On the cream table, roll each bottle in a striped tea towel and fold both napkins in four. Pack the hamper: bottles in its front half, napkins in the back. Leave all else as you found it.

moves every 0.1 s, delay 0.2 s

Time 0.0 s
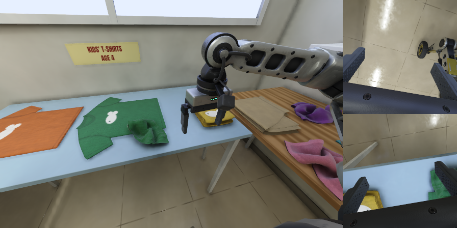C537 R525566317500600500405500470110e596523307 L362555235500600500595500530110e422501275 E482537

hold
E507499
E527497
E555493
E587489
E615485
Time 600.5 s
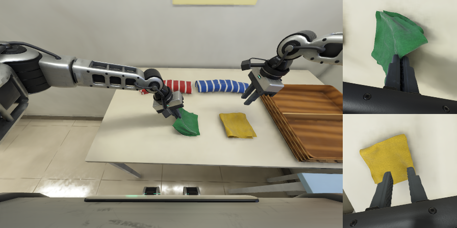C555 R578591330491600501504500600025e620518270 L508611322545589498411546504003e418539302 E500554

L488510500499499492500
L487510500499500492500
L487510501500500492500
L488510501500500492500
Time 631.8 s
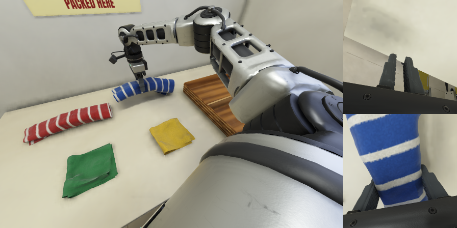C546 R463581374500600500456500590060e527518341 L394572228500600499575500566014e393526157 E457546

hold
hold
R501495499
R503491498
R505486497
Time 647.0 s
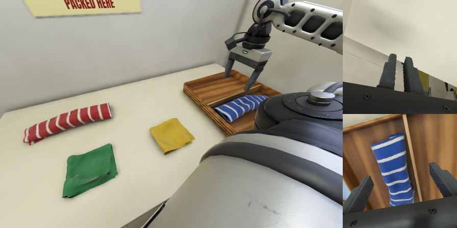C546 R560562351498600501456498590093e607522299 L394572228500600499575500566014e393526157 E457546

R459500500500500502504
R459500500
R459500500501500501503
R459500499501500502500
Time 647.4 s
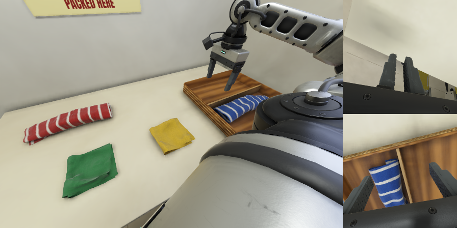C546 R542562351496600501457497590097e600526312 L394572228500600499575500566014e393526157 E457546

R459500499
R459500499500500502500
R459501500501500502500
R459501499501500502500
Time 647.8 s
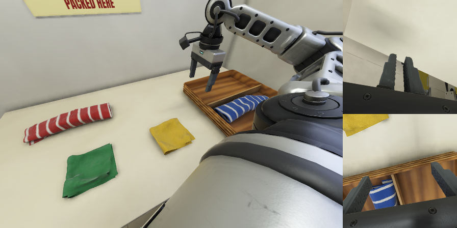C546 R524562351494600502457496590099e589531325 L394572228500600499575500566014e393525157 E457546

R459501498501500502503e467508522
R459501497501500502500e467506519
R459502496501500502500e466506517
R459503496501500503500
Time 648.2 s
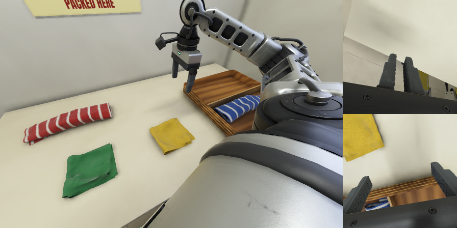C546 R506563350491600503457493590102e574536335 L394572228500600499575500566014e393526157 E457546

R459504495501500503500
R459504493501500503500
R460505493501500503500
R460505493501500503500
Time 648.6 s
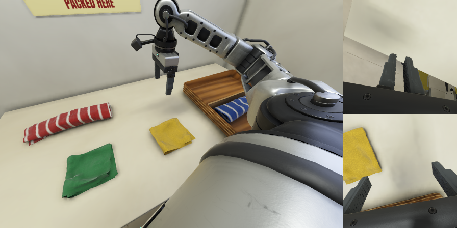C546 R487564348488599504457491590102e558538341 L394572228500600499575500566014e393525157 E457546

R460505493501500503500
R459505493501501503500
R460504493501501503500
R460504493502500503500
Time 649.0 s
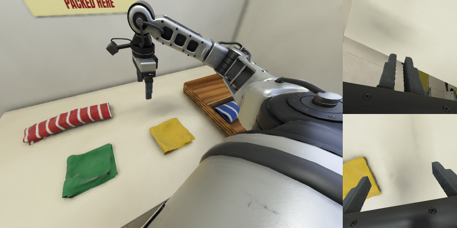C546 R469566345484599506458488590102e543540343 L394572228500600499575500566014e393525157 E457546

R460505493502500503500
R460505493501500503500
R459505493501500503500
R459504493501500503500
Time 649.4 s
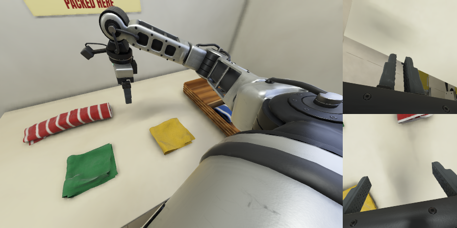C546 R452568342480598508459485590102e528541342 L394572228500600499575500566014e393525157 E457546

R460504493501501504500
R460505493502501504500
R460505493502500503500
R460505492501500503500
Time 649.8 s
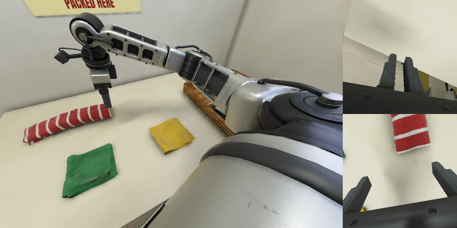C546 R434570339475596509461482590102e513541338 L394572228500600499575500566014e393525157 E457546

R460504493501500503500
R460504493501500503500
R460504493501500503500
R464504494501501503500
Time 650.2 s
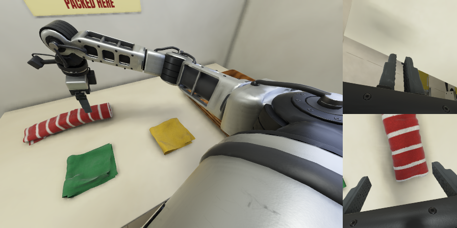C546 R416572336472595511462478590102e499539331 L394572228500600499575500566014e393525157 E457546

R471503495502501503500
R479502496
R486501498
R493501499500500501500
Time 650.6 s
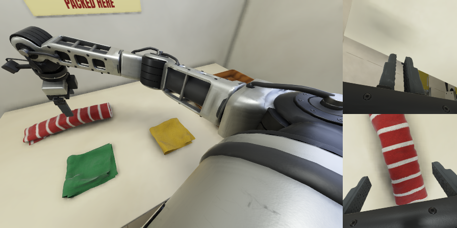C546 R401574333469594513463476590102e488537322 L394572228500600499575500566014e393525157 E457546

hold
hold
hold
R499503500
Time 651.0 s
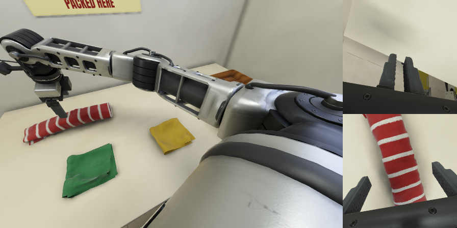C546 R399574332468594513464475590102e487537321 L394572228500600499575500566014e393525157 E457546

R498506500
R497510501
R496513501
R495516501
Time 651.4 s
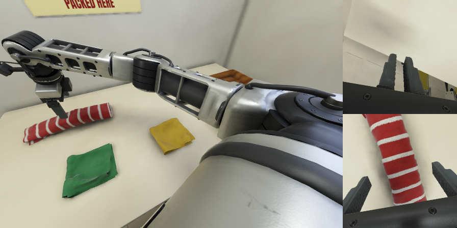C546 R398576333468594513464475590102e486538320 L394572228500600499575500566014e393525157 E457546

R494519501
R493520501
R493520502
R493520502
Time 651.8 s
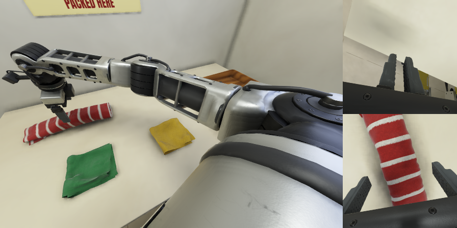C546 R396584333468594513464475590102e484541318 L394572228500600499575500566014e393525157 E457546

R494520502
R494517502
R495514503
R496510501
